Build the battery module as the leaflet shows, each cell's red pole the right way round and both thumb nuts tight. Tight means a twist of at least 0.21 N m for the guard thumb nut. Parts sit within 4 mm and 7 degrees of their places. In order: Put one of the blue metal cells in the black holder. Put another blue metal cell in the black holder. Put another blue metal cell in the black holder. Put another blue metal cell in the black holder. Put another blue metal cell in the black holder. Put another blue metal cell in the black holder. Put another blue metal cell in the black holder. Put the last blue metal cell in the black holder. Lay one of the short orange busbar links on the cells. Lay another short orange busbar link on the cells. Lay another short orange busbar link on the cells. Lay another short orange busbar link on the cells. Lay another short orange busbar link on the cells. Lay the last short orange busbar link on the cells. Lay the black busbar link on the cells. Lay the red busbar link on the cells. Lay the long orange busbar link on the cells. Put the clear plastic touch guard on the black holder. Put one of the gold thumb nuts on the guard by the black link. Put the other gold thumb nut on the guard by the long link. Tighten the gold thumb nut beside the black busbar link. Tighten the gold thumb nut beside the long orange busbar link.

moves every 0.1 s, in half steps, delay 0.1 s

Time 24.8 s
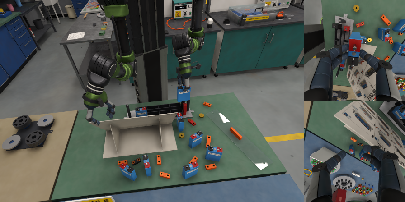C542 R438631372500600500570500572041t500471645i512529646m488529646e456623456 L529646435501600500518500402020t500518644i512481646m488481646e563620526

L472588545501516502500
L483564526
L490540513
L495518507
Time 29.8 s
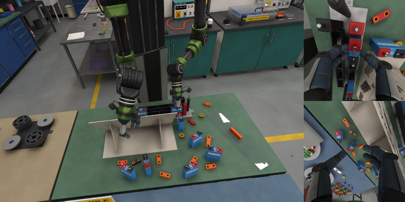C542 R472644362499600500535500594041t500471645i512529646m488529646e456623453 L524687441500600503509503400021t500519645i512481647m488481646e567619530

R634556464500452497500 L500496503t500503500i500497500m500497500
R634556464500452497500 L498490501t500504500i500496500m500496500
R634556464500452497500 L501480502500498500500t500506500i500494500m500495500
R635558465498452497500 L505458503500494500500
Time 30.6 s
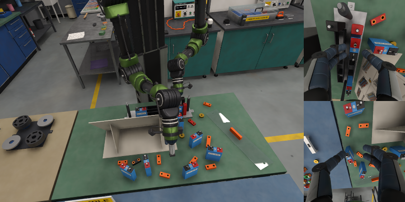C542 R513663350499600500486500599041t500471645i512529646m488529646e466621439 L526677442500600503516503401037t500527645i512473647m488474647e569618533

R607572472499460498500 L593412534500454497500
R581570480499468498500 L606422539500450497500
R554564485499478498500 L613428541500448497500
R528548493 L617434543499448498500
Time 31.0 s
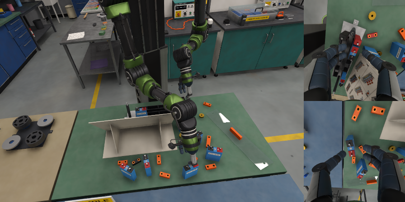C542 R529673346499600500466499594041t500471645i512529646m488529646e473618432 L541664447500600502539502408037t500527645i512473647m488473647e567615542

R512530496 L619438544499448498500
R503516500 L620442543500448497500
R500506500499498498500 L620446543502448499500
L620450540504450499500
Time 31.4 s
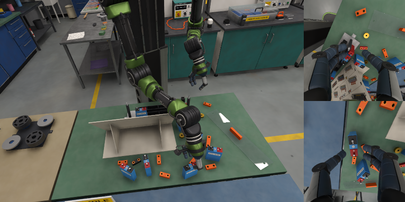C542 R531678345499600500463500593041t500471645i512529646m488529646e474618431 L559654453499600502563502422037t500527645i512473647m488473647e557612551

L620454540508450501500
L619456539512452503500
L619458539512452503500
L622460542510452503500
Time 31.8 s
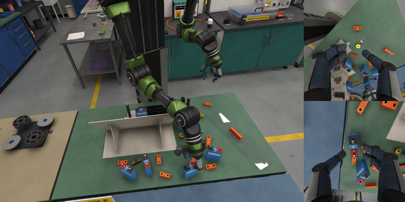C542 R531679345500600500462500593041t500471645i512529646m488529646e474618431 L577647459496600505581506441037t500527645i512473647m488473647e541614544

L626464544506450501500
L624466545500450497500
L624470545497450492500
L621474545493452488500
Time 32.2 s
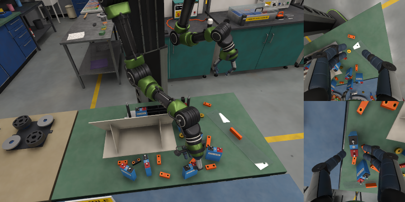C542 R531679345500600500462500593041t500471645i512529646m488529646e474618431 L596642465493600506593508464037t500527645i512473647m488473647e534618530

L621480545492452486500
L624488545493452488500
L627498545495452491500
L622516542498452494500
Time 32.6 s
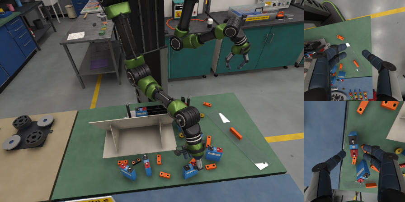C542 R531679345500600499462500593041t500471645i512529646m488529646e474618431 L614639471498600501599502489037t500527645i512473647m488473647e537620519

L611532538500452497500
L583540529500460497500
L557540521500470497500
L530528512500482497500
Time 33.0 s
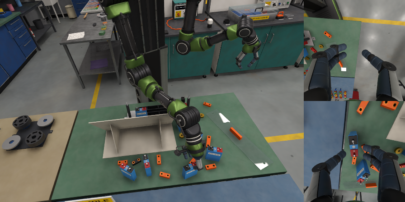C542 R531679345500600500462500593041t500471645i512529646m488529646e473618431 L630643476499600500599501512037t500527645i512473647m488473647e544622512

hold
hold
hold
hold
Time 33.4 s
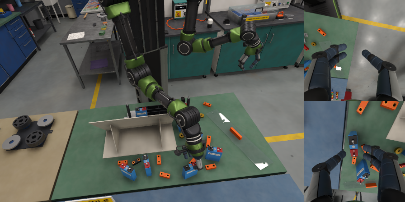C542 R531679345500600499462500593041t500471645i512529646m488529646e473618431 L633646477500600500598500518037t500527645i512473647m488473647e544622512

hold
hold
R497506500
R496516498502502499500
R498534497
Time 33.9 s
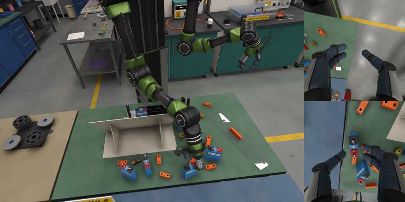C542 R531680345500600500462500593041t500471645i512529646m488529646e474618431 L633646477500600500598500518037t500527645i512473647m488473647e544622512

R498546497t500504500i500496500m500496500
R498550497t500505500i500495500m500495500
R499548498499502498500t500505500
R499536498t500505500i500495500m500495500
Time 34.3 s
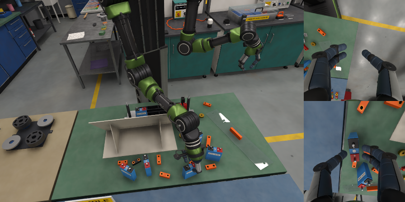C542 R531687344500600500463500593032t500475645i512525646m488525646e474617429 L633646477500600500598500518037t500527645i512473647m488473647e544622512

R498526501t500505500i500495500m500495500
Rt500505500
Rt500505500i500495500m500495500
Rt500501500i500499500m500499500
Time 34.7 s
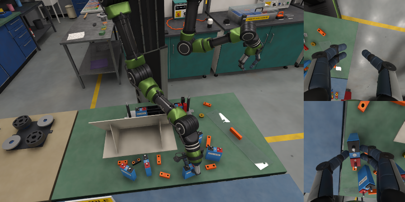C542 R531690344500600500464500593023t500480646i512521647m488521647e475617429 L633646477500600500598500518037t500527645i512473647m488473647e544622512

Rt500510496i500492497m500492497
Rt500521490i500483494m500483494
Rt500529484i500477490m500477490
Rt500527486
Ri500477490m500477490
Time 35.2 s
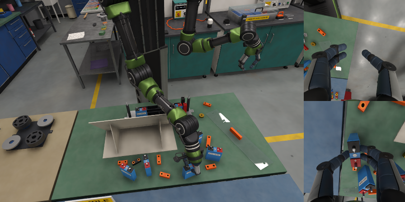C542 R531690344500600500464500593020t500483644i512519646m488520646e475617429 L633646477500600500598500518037t500527645i512473647m488473647e544622512

hold
R497498500i500477491
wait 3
R498488501
R501476504
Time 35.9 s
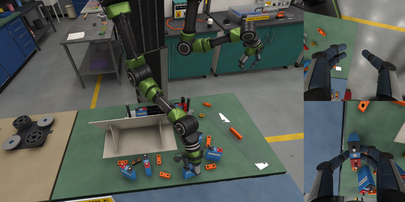C542 R531690344500600500464500593020t500483644i512519646m488520646e475617429 L633646477500600500598500518037t500527645i512473647m488473647e544622512

R507448515500502500500
R512422529500504500500
R521396552500506500500
R526386576500508500500
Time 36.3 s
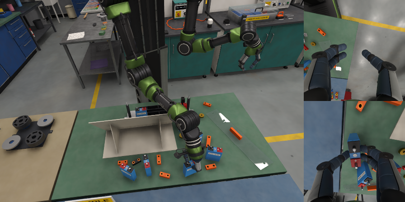C542 R533681347500600500465500594020t500483644i512519646m488520646e473618432 L633646477500600500598500518037t500527645i512473647m488473647e544622512

R529390599500508500500
R530396616500510500500
R526408627500510500500
R519416635503510500500
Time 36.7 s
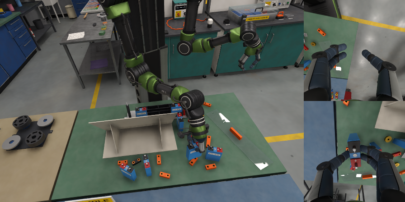C542 R537665363501600499470501595019t500483644i512519646m488520646e471620440 L633646477500600500598500518037t500527645i512473647m488473647e544622512

R510424642503510500500
R500430645503510500500
R488436650500510500500
R478442650500510500500
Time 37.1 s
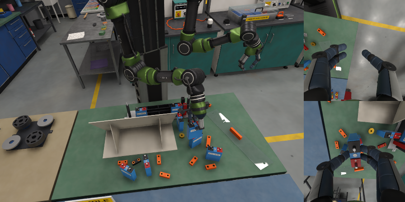C542 R539654384501600499475501597019t500483644i512519646m488520646e465622449 L633646477500600500598500518037t500527645i512473647m488473647e544622512

R465450650501510502500
R452458647503510500500
R438466645503510500500
R427476641503510500500
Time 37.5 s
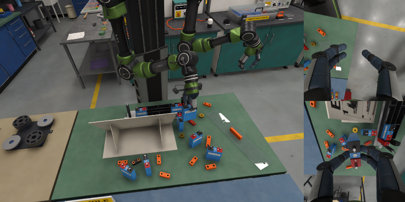C542 R533648406501600499480501598019t500483644i512519646m488520646e455623456 L633646477500600500598500518037t500527645i512473647m488473647e545622512

R415486635503510500500 L498498501
R405498628501510502500
R396514617501510502500
R393534607501508502500
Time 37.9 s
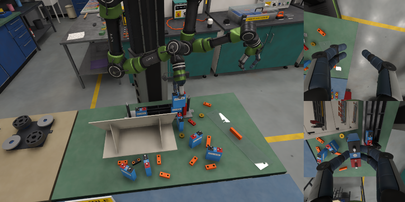C542 R520647426501600499485501599019t500483644i512519646m488520646e437621458 L633646477500600500598500518037t500527645i512473647m488473647e545622511

R401558588501508502500
R415582569501508502500t500525488i500476490
R437602547
R460612526
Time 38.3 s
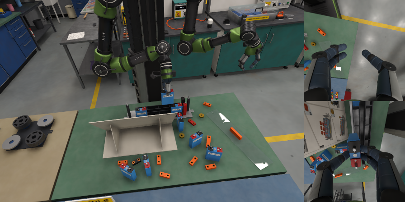C542 R507657438500600499489501599019t500483644i512519646m488519646e420616454 L633646477500600500598500518037t500527645i512473647m488473647e545622511

R478604514502502499500
R489588506
R495562504
R497538502
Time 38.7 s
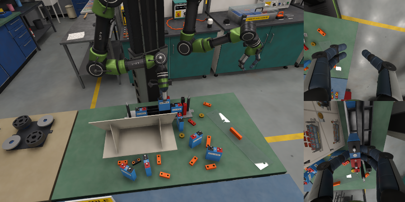C542 R504672440500600500490500600019t500483644i512519646m488519646e416614453 L633646477500600500598500518037t500527645i512473647m488473647e545622511

hold
R498506501
hold
hold
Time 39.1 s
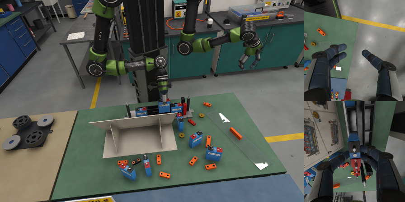C542 R504675440501600500490500600019t500483644i512519646m488519646e416614453 L633646477500600500598500518037t500527645i512473647m488473647e545622511

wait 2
R501502502501500502500
R503506500
R506510501504500502500
R506510501504500502500
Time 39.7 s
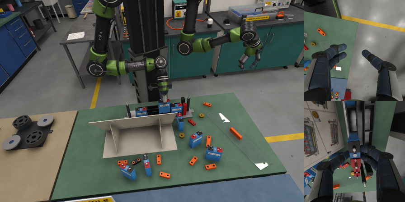C542 R504676440500600501490499599019t500483644i512519646m488519646e417614454 L633646477500600500598500518037t500527645i512473647m488473647e545622511

R504510502
R503510500
R500512500
R498512501
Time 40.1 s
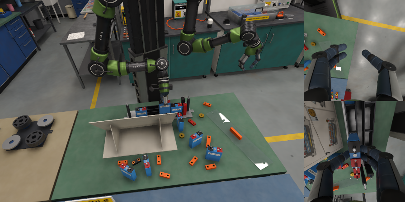C542 R505678440499600502490497599019t500483644i512519646m488519646e418615454 L633646477500600500598500518037t500527645i512473647m488473647e545622511

R498508501
hold
hold
hold
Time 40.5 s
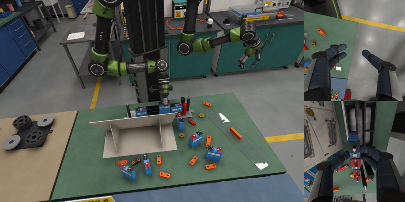C542 R505679440499600502490498599019t500483644i512519646m488519646e418615454 L633646477500600500598500518037t500527645i512473647m488473647e545622511

R498504501
R498512501
R498526501
R498534501
R498538501
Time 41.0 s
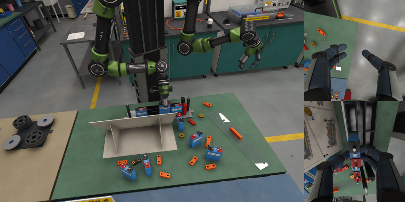C542 R505682440499600502490498599019t500483644i512519646m488519646e418615454 L633646477500600500598500518037t500527645i512473647m488473647e545622511

R498534501
R498524501
R498516501t500519492i500481492m500482493
Rt500507498i500493498m500494498
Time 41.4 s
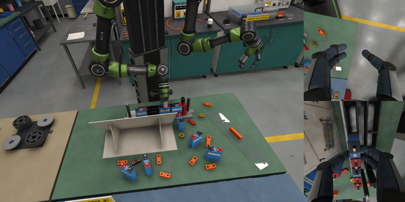C542 R505687440499600502490498599020t500483644i512519646m488520646e419615454 L633646477500600500598500518037t500527645i512473647m488473647e545622511

Rt500499500i500501500m500501500
R498498501t500498500i500502500m500502500
R498496501t500497500i500503500m500503500
R498490501t500497500i500504500m500504500
R500480500t500495500i500504500m500504500
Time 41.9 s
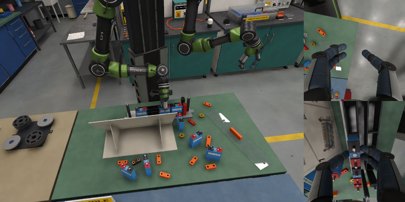C542 R505687440499600502490498599026t500479645i512522646m488522646e419615454 L633646477500600500598500518037t500527645i512473647m488473647e545622511

R503458500500502500500t500493500i500505500m500505500
R510436497500504500500i500504500
R527418486500506500500t500496501
R548412470500510500500
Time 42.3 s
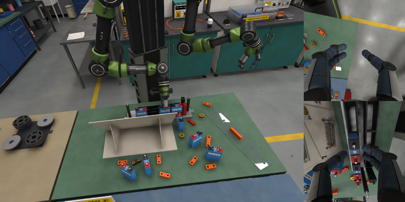C542 R506681439499600502491498600038t500472645i512527646m488527646e419615455 L633646477500600500598500518037t500527645i512473647m488473647e545622511

R570424447500512500500
R587442429498514501500t500499500
R595462410498514501500
R596478399497514500500
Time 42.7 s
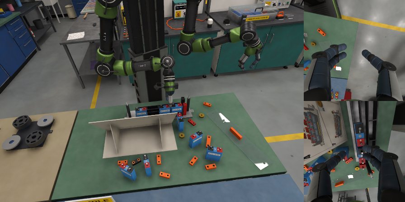C542 R516670431500600503497497600040t500471645i512528646m488528646e433620458 L633646477500600500598500518037t500527645i512473647m488473647e545622511

R594488390497514500500
R592494387497514500500
R590498384497514500500
R588500382497514500500
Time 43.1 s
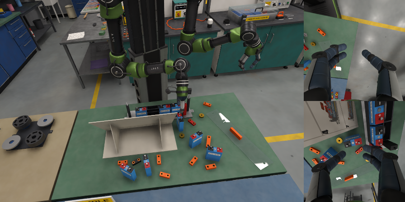C542 R531668415499600502505498600041t500470645i512528646m488528646e453623456 L633646477500600500598500518037t500527645i512473647m488473647e545622511

R584502381497514500500m500501500
R583504379497514500500
R581506380497514500500
R580508379496514498500
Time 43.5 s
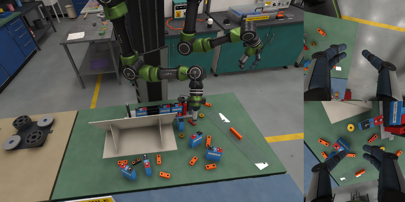C542 R544669397499600502512498599041t500470645i512528646m488529646e471621448 L633646477500600500598500518037t500527645i512473647m488473647e545622511

R579510380496516498500
R576512380496514498500
R571520386499514498500
R562528398499512498500
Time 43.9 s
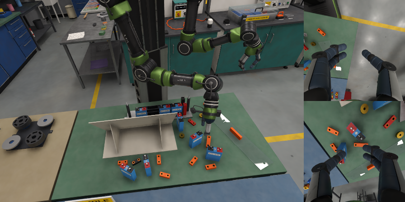C542 R556671378499600501520499598041t500470645i512528646m488529646e487615437 L633646477500600500598500518037t500527645i512473647m488473647e545622511

R548538422499510498500
R530542448
R515536473
R504524489
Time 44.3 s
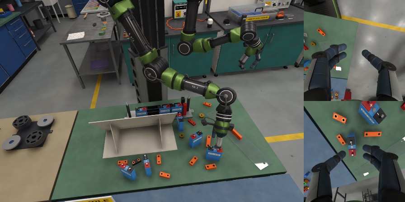C542 R564677366499600501525499597041t500470645i512528646m488529646e497609429 L633646477500600500598500518037t500527645i512473647m488473647e544622512

R499512496
hold
hold
R498500501
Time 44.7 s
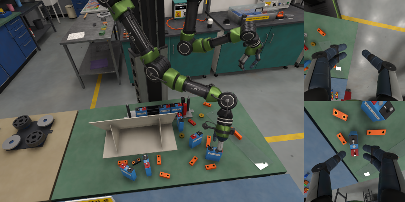C542 R565679365500600500525500597041t500470645i512528646m488529646e497609428 L633646477500600500598500518037t500527645i512473647m488473647e544622512

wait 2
R496508501
R496516501
R493532501
R493544501t500504500i500496500m500497500
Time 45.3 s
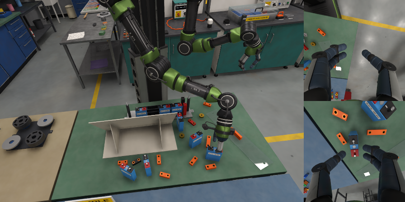C542 R564680365500600500525500597041t500470645i512528646m488529646e497608428 L633646477500600500598500518037t500527645i512473647m488473647e544622512

R493550501499500498500t500505500i500495500m500496500
R496548501t500505500m500496500
R497536502t500505500i500495500m500496500
R497524502t500505500i500495500m500496500
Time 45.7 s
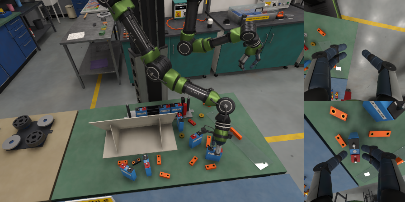C542 R564688365500600500525500597032t500475645i512524646m488525646e499608427 L633646477500600500598500518037t500527645i512473647m488473647e544622512

Rt500505500m500496500
Rt500505500i500495500m500496500
Rt500502500i500501500m500496500
R497500500t500499500i500501500m500496500
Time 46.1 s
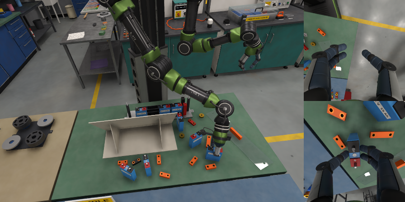C542 R564690365500600500525500597024t500480646i512521647m488520646e499607427 L633646477500600500598500518037t500527645i512473647m488473647e544622512

Rt500506498i500495498m500497499
Rt500518493i500486495m500489496
R498498501t500527487i500478492m500481493
R498490501t500529485i500476491m500478491
R497476502500498500500
R495444507t500527486i500476490m500477491
